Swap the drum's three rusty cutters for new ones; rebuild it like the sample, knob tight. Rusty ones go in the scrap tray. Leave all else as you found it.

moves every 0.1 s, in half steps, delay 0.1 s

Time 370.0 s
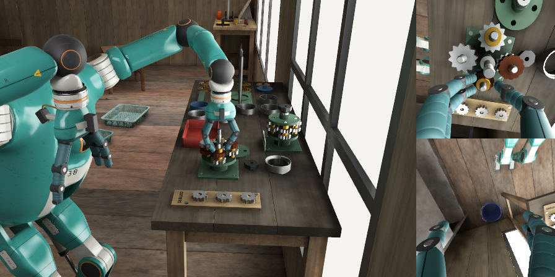C524 R440594422500600500533500594126t500425646i512574647m488574647e378557385 L511628533500600500600500508028t500522646i512478647m488478647e484555601

Lt500499500i500501500m500501500
L500504498t500495499i500504499m500504499
L500508500
L500508500t500499500i500502500m500503500
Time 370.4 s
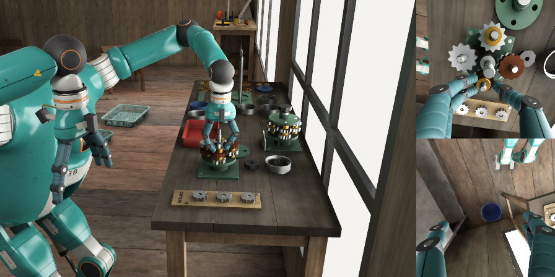C524 R440594422500600500533500594126t500425646i512574647m488574647e378557385 L511629532500600500600500508023t500519645i512479646m488479646e485555601

Li500500501m500501500
Lt500498500i500501500m500502500
hold
Lt500496499i500503500m500503500
Lt500493497i500506498m500506498
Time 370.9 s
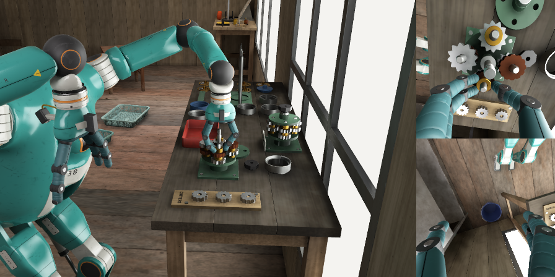C524 R440594422500600500533500594126t500425646i512574647m488574647e378557385 L511629532500600500600500508020t500518645i512481646m488480646e485555601

Lt500491497i500507498m500508498
hold
Lt500491497i500507498m500508498
hold
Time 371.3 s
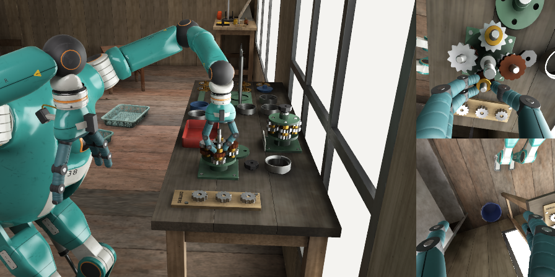C524 R440594421500600500533500594126t500425646i512574647m488574647e378557385 L511629532500600500600500508017t500516644i512482645m488481646e485555601

L500502500500498500500
Lm500508498
hold
L500500500
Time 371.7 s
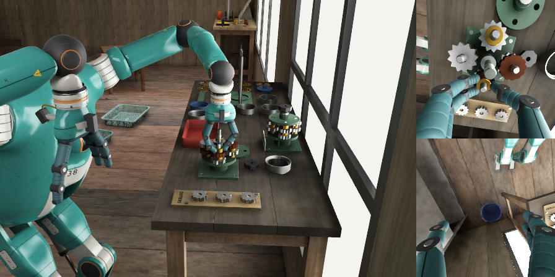C524 R440594422500600500533500594126t500425646i512574647m488574647e378557385 L511629532500600500600500509016t500516644i512482645m488482646e485555601

L500490500
L502474500e494484501
L502454500e490476500
L500440502
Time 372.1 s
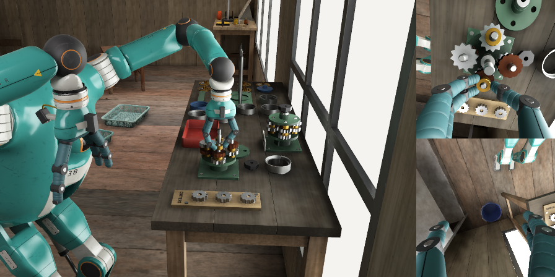C524 R440594422500600500534500594126t500425646i512574647m488574647e378557385 L511625532500600500600500509016t500516644i512482646m488482646e484554601

L500436510500504500500
L502438521500510500500
L502456541500518500500
L503476560502524500500
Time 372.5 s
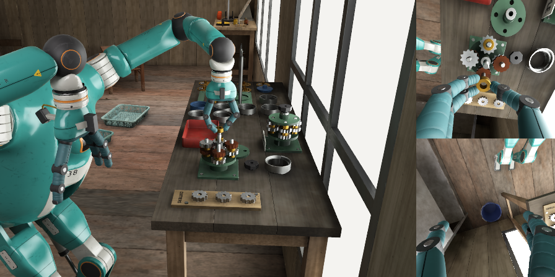C524 R440594421500600500533500594126t500425646i512574647m488574647e378557385 L511612536500600499600500503016t500516644i512482646m488482646e481549603

L505498568502528500500
L504516564500526500500
L503538547500520500500
L502550529500512500500
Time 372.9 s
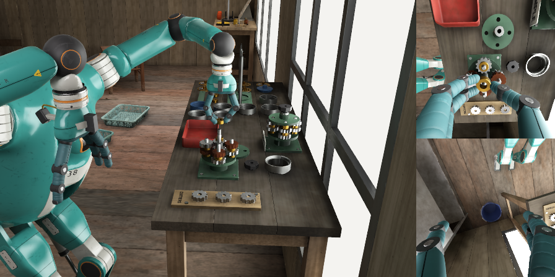C524 R440594422500600500533500594126t500425646i512574647m488574647e378557385 L512613550500600499599500484016t500516644i512482646m488482646e476552614

L502540513502506500500
L499518504e500498500
L498504500500500500500
hold
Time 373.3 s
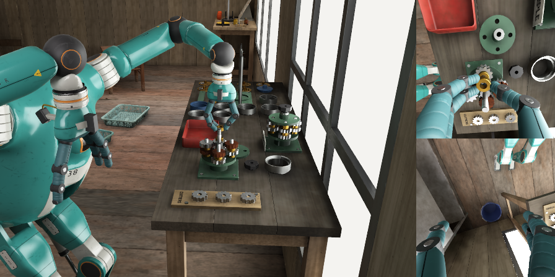C524 R440594421500600500534500594126t500425646i512574647m488574647e378557385 L512620552500600500598500480016t500516644i512482646m488482646e475554617

L500502500
hold
hold
L498506498
L498512498
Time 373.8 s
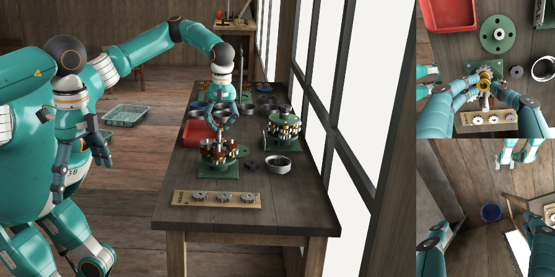C524 R440594422500600500533500594126t500425646i512574647m488574647e378557385 L512620552500600500598500480016t500516644i512482646m488482646e475554617

L500518500
L500522500
L500522500
L500516500
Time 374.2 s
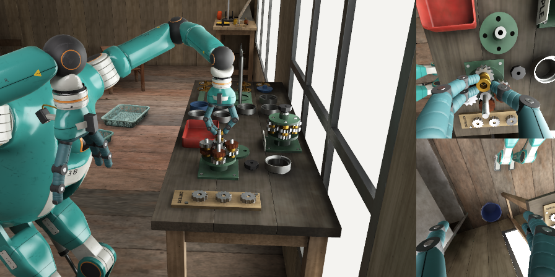C524 R440594422500600500533500594126t500425646i512574647m488574647e378557385 L512624552500600500598500480016t500516644i512482646m488482646e476555617

L500508500
hold
hold
hold
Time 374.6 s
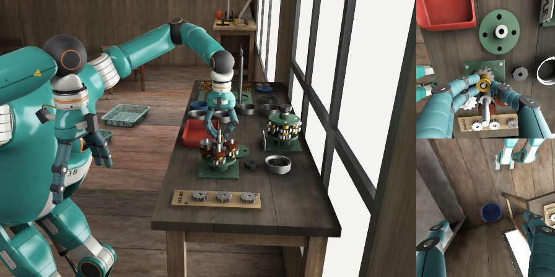C524 R440594422500600500533500594126t500425646i512574647m488574647e378557385 L512626552500600500598500480016t500516644i512482646m488482646e476556617

Lt500496499i500504499m500505499
L500498500t500501500i500501500m500501500
L500498500500498500500t500501500i500498500m500498500
Lt500502500i500497500m500497500
Lt500503500i500496500m500496500
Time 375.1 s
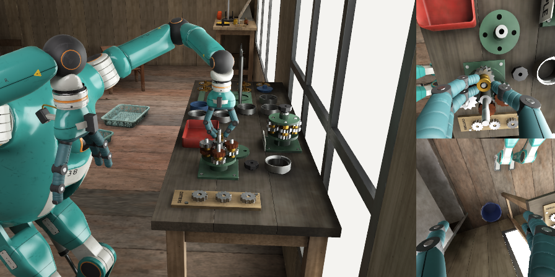C524 R440594422500600500533500594126t500425646i512574647m488574647e378557385 L512626552500600500598500480019t500518645i512481646m488481646e476556617

L500496500t500509500i500492500m500492500
L500482500t500518500i500484500m500484500
L500466498t500517500i500485500
L500464482500492500500t500512500m500490500
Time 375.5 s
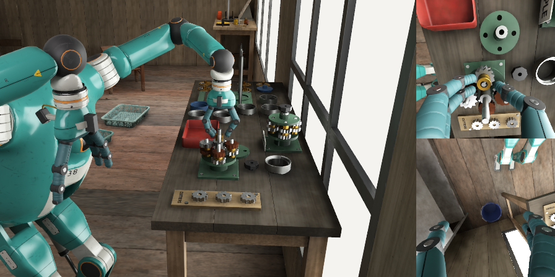C524 R440594422500600500533500594126t500425646i512574647m488574647e378557385 L512624552500600500598500481037t500527645i512473646m488472646e476555617

L497472461500484500500
L496484436500476500500e524482450
L497496420500470500500t500501501i500499501e529482436
L498512428500472500500m500499500
